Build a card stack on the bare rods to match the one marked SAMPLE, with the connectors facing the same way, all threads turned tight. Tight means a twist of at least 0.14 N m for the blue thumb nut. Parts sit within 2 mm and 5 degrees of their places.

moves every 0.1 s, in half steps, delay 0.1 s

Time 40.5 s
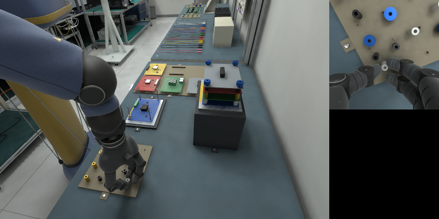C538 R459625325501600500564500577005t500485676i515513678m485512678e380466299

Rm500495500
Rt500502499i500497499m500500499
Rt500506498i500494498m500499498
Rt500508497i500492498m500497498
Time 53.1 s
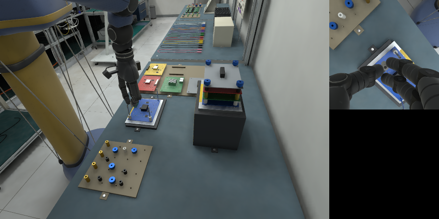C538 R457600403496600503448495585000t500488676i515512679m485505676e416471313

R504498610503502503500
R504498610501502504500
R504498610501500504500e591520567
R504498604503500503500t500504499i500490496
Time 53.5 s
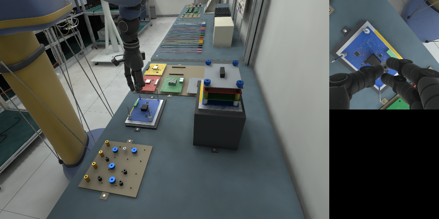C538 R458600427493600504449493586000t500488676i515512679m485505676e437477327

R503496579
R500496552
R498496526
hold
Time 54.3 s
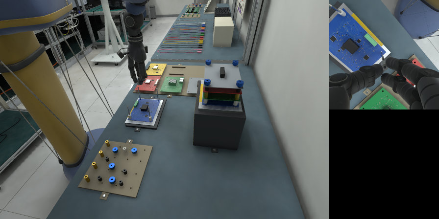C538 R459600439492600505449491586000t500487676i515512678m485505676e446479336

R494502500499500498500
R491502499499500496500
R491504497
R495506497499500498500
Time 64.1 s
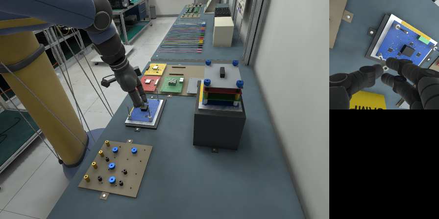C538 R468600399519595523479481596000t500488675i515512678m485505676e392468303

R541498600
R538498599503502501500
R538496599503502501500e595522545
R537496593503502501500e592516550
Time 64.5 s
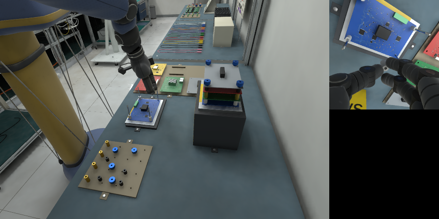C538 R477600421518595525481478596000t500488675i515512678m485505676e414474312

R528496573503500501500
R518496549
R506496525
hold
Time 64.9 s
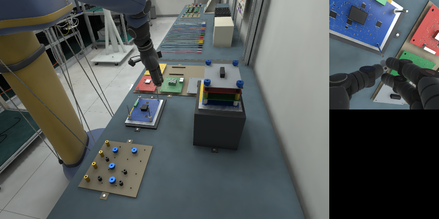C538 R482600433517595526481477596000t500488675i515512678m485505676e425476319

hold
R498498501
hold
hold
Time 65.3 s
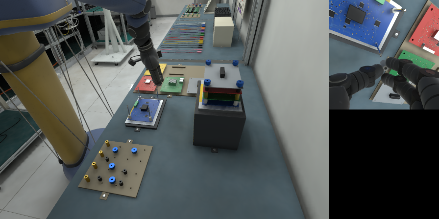C538 R482600433517595526481477595000t500488675i515512678m485505676e425476319

R496498501
R494500500
R491502499503500501500i500492497
R491504497
R491504499
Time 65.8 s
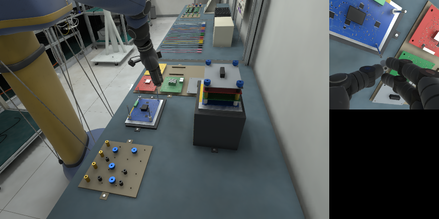C538 R481601432516595527481476595000t500488675i515512678m485505676e424476318

R494506500
R496506501
R496508501
R497508503
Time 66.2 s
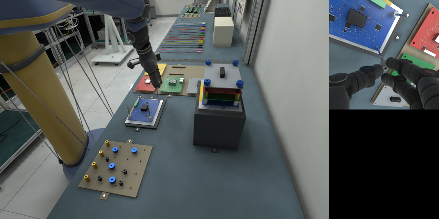C538 R480603432516595527481476595000t500488675i515512678m485505676e424477318

R497506503
R499504503
R498500501
hold
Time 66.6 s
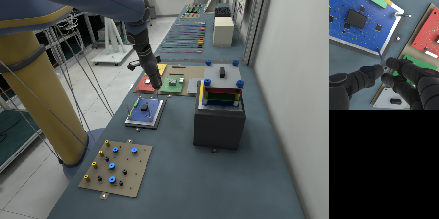C538 R480604432516595527481476595000t500488675i515512678m485505676e424478318

hold
hold
R499510503
R499524503
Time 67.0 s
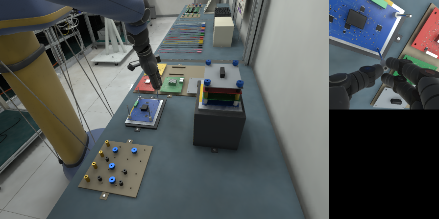C538 R480605432516595527481476595000t500488675i515512678m485505676e424478318

R499536503
R496544501e507516508
R496548501
R498544501
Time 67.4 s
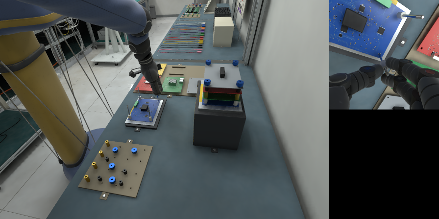C538 R480615432516595527481476595000t500488675i515512678m485505676e426482320

R496534501
R496524501t500503499i500494497
R498510501t500501500i500498499
R498500501500500500500t500499500i500501500m500501500
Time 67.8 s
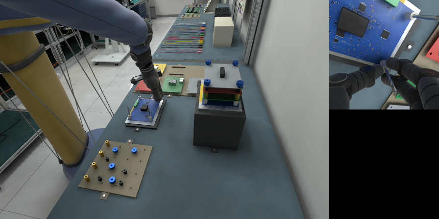C538 R480621432516595527481476595000t500487676i515512678m485505676e426485321

Rt500498500i500502500m500503500
Rt500497500i500503500m500504500
R497498503t500497500i500503500m500504500
Rm500504501
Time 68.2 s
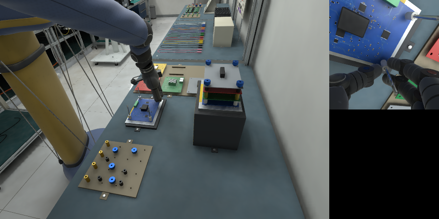C538 R480621432516595527481476595005t500484676i515515678m485509676e426485321

Rm500506501
Rt500499500i500501500m500506501
Rm500505501
Rm500503501
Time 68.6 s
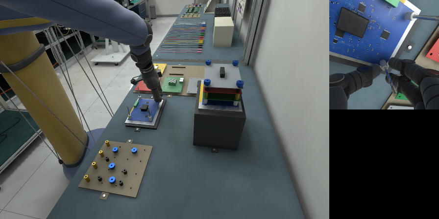C538 R480621432516595527481476595011t500483676i515517678m485515677e426485321

Rt500499501m500502501
hold
R498494501t500495500i500505500m500505500
R498480501t500487500i500513500m500513500
R499464503t500481500i500519500m500520500
R499442503i500516500
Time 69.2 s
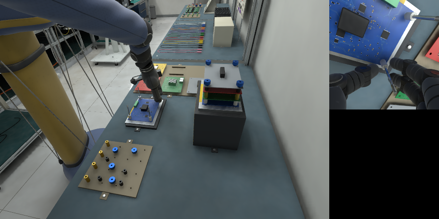C538 R480619432516595527481476595027t500474677i515524678m485524678e425484320

R501428504500498500500t500491500e492466488
R504422511499482503500e504462494
R509430520497464503500e524464509
R517452532492440502500
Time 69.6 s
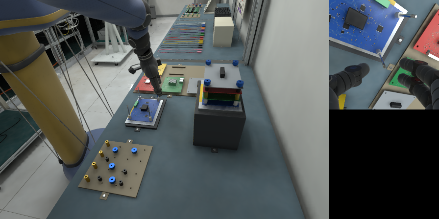C538 R481604433514595529473476593052t500462677i515537678m485537678e427476320

R522476543490420503500
R522492550488412502500
R522496550487410500500e600486581
R520496550489410499500e597482586
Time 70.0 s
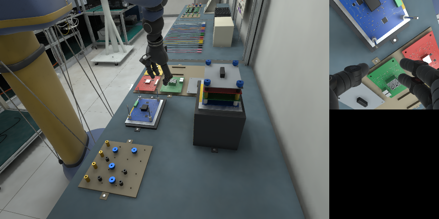C538 R485599442497597525425482564053t500462677i515537678m485537678e445474334

R520496550491410497500e593482592
R520498548490412495500e584482590
R520496548491410492500e579482594
R518496549492412490500e569478589
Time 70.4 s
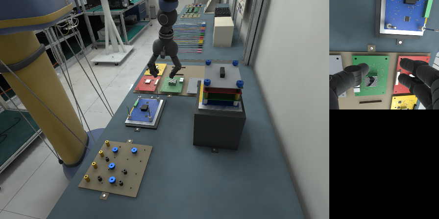C538 R489599452488598512401487504053t500462677i515537678m485537678e463469353

R519496551494410489500
R517498547496412489500
R517498547499412490500
R518500549501412489500e536484564
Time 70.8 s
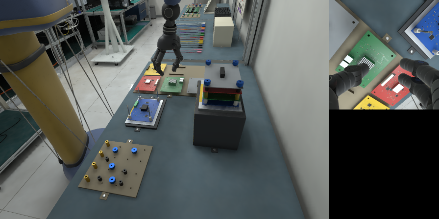C538 R494599462491600501420494441053t500462677i515537678m485537678e475465370

R517506547503414489500e528486554
R513528540503424491500e521504546
R510550530504438492500e516520535
R506552517503464495500
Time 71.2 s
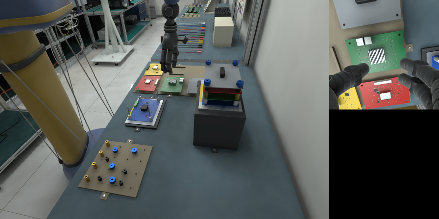C538 R498604471498600499468499405053t500462677i515537678m485537678e480465381

R500538506501488497500
R499516503
R496506501
hold
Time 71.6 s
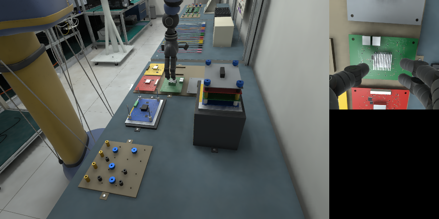C538 R499612472499600500479500402053t500462677i515537678m485537678e481468383

hold
R499506504
R501518508499500498500
R501532508
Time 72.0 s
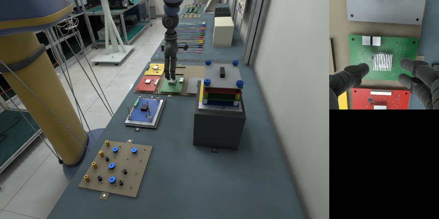C538 R499613473500600500478500402053t500462677i515537678m485537678e481470384

R500540506
R497538505
R497524503
R496512501
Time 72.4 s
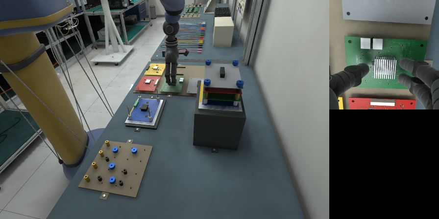C538 R499621474500600500478500402053t500462677i515537678m485537678e481475386

hold
hold
Rt500505500i500496500m500496500
Ri500495500m500495500
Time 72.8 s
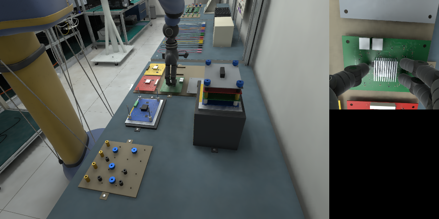C538 R499622474500600500478500402052t500462677i515537678m485537678e481476386

Rt500506500i500495500
Rt500506500i500495500m500495500
Rt500506500i500495500m500495500
Rt500506500i500495500m500495500
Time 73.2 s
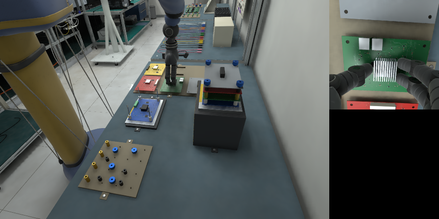C538 R499622474500600500478500402038t500470677i515531678m485531678e481475386

Rt500501500i500499500m500499500
Rt500506498i500496499m500496499
Rt500511496i500491498m500492498
Rt500516495i500488497m500489497
Rm500489497
Rt500515495i500488496m500488497
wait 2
R498480501
R498458501
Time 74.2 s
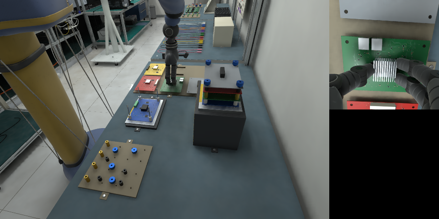C538 R499622474500600500478500402034t500472676i515529678m485529678e481475385

R499438503
R494424500500504500500e497454484
R487420487500526500500e490452468
R480428471498550501500e480470452
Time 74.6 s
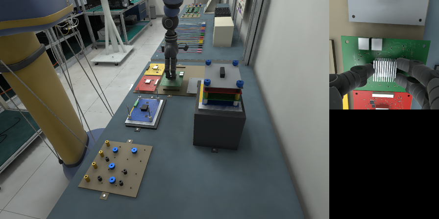C538 R499608473501600500475500403034t500472676i515529678m485529678e480465380

R469454457498570501500e473492442
R465476450500584500500e466506433
R461492445501590502500e462518435
R461496445499592503500e459522433
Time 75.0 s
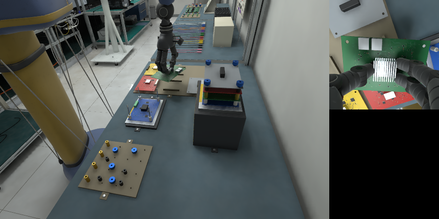C538 R492600463501600500427501432034t500472676i515529678m485529678e473465367

R462496447498592501500e458520436
R462496447498592501500e459512438
R462496447500592500500e454510437
R462496447500590500500
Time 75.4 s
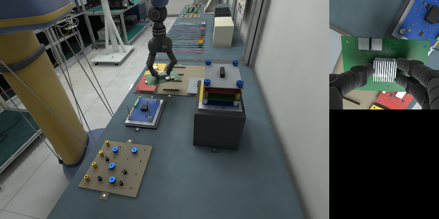C538 R485600451500600500400500495034t500472676i515529678m485529678e464468353

R459496446498592501500
R459500444498592501500
R461498445500590500500e445504442
R462496447500592500500
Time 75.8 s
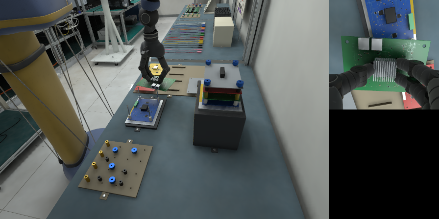C538 R476600438500600501420500560034t500472676i515529678m485529678e452471340

R464496447498592501500
R462496447498590501500
R462498447498588501500e442502450
R463498451500584500500e441500454
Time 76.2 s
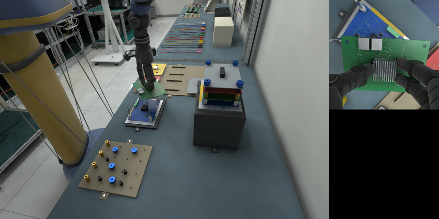C538 R468600426501600500477500597034t500472676i515529678m485529678e440472329

R472496461500566500500e450498462
R481496475498544501500e469498474
R491496490498522501500
hold
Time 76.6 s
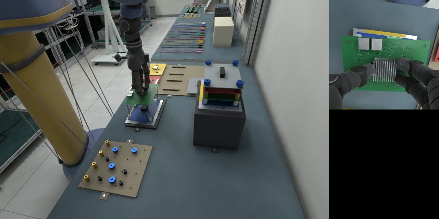C538 R464600418501600500520500598034t500472676i515529678m485529678e434471324

hold
hold
R496500501
R496504501501500497500
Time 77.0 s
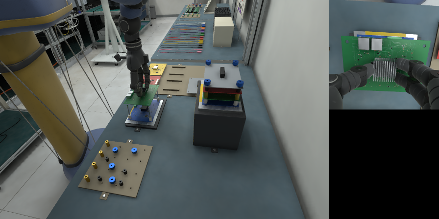C538 R464600418501600500521500598034t500472676i515529678m485529678e434471324

R498506501
R498508501
R497508503
R497506503
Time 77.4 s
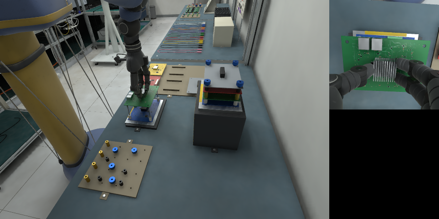C538 R463602417501600500522499598034t500472676i515529678m485529678e433473323

R499504503
R498504501
R496502501500502500500
hold
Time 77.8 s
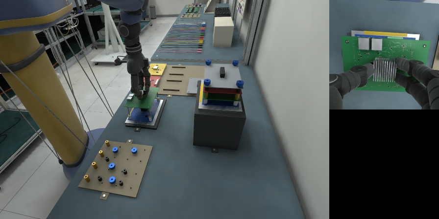C538 R463604417501600500522500598034t500472676i515529678m485529678e433474324

hold
R499512503
R499528503
R498540501
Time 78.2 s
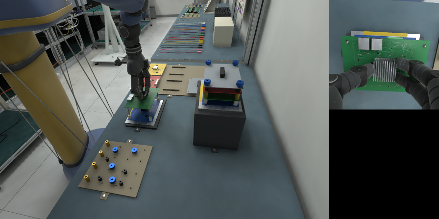C538 R463607418501600500522499597034t500472676i515529678m485529678e434475324

R498544501e501518504
R496538501
R497524503t500511497i500491498m500491498
R497510503t500504499i500497499m500497499
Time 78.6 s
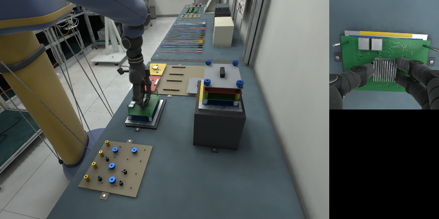C538 R463616417501600500522500597034t500472676i515529678m485529678e435479326

Rt500499500i500501500m500501500
Rt500498500i500502500m500502500
Rt500497500i500503500m500503500
Rt500496500i500504500m500504500
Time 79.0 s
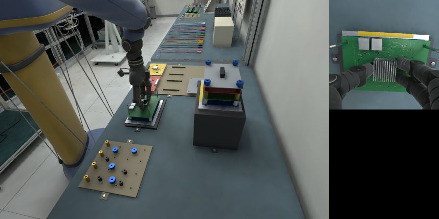C538 R463617417501600500522499597039t500469677i515532678m485532678e435479326

Rt500494500i500504500m500504500
Rt500496500i500502500m500502500
hold
hold
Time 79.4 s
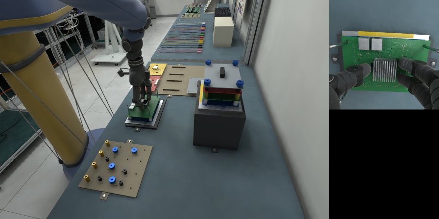C538 R463617417501600500522499597048t500464677i515535678m485535678e435479326

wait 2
R499480503t500509500i500491500m500491500
R498458501t500513500i500488500m500488500
R495436497t500513500i500488500m500488500
R491426490t500504500i500492500m500492500
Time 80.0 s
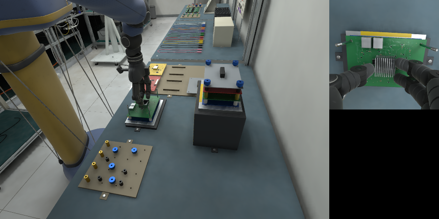C538 R463609417502600500522499597026t500476677i515525678m485525678e433476324

R476438464t500505498i500496499m500496499e450462462
R461458439500498500500t500504500i500497500m500497500
R449476420t500504499i500498499m500498499
R442490414t500507498i500494498m500494498
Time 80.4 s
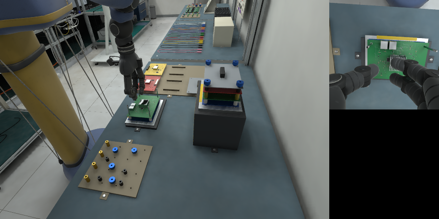C538 R456599405502600501521499598017t500481676i515520678m485520678e417469313

R441498410499498503500t500501500i500499500m500499500
R442498412t500504498i500497499m500497499
R442498412t500498501i500500501m500500501
R444500413t500501500i500499500m500499500
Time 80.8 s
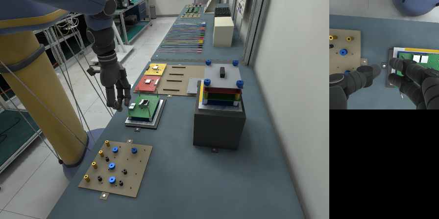C538 R444599384501600500520499598010t500484675i515517677m485517677e391466302

R448514418t500506499i500495499m500495499
R453530427498498501500t500498501i500500501m500499501
R464550448t500501500i500498500m500498500
R479564469t500495502i500502501m500502501
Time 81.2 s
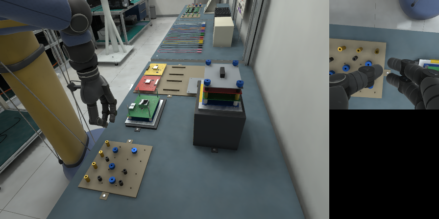C538 R434606369500600500519500598009t500484675i515516678m485516678e374463298

R489558487500500500500
R494542496
R496520501
R496504501
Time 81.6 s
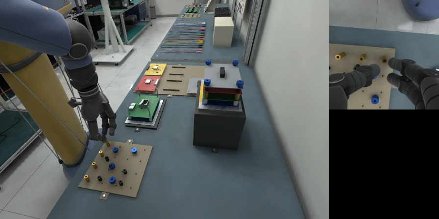C538 R433617366500600500519500598012t500482677i515516678m485517678e377465299

hold
hold
hold
hold
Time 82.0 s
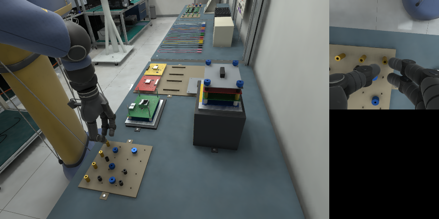C538 R433617366500600500519500598012t500482677i515516678m485517678e377465299

R501496504
hold
hold
hold
R498506501
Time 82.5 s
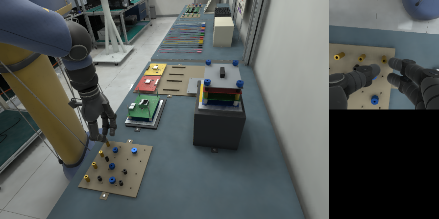C538 R433617366500600500519500598012t500482677i515517678m485517678e377465299

R498514501
R498522501
R498526501
R496524501
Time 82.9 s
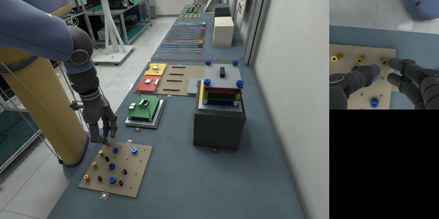C538 R433621366500600500519500598012t500482677i515517678m485517678e380467299

R497518503
hold
R498500501
hold
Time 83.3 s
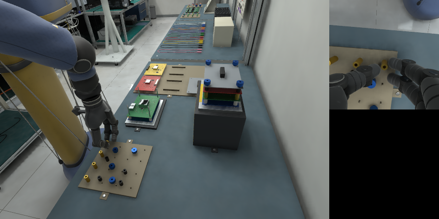C538 R433624366500600500519500598012t500482677i515517678m485517678e381468300

Rt500505500i500496500m500496500
hold
Rt500505500i500496500m500496500
Rt500505500i500495500m500496500
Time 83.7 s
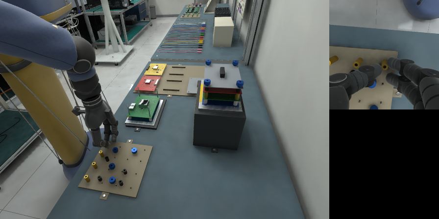C538 R433624366500600500519500598005t500486677i515514678m485513678e381468300

Rt500500499i500501500m500496500
Rt500499500i500501500m500496501
Rm500495500
Rt500505499i500496499m500499499
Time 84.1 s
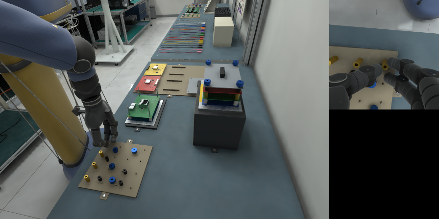C538 R433624366500600500519500598003t500486677i515515678m485509679e381468300

Rt500508497i500493498m500498498
Rt500510496i500492497m500498497
Ri500492497m500498499
Rt500506498i500491497
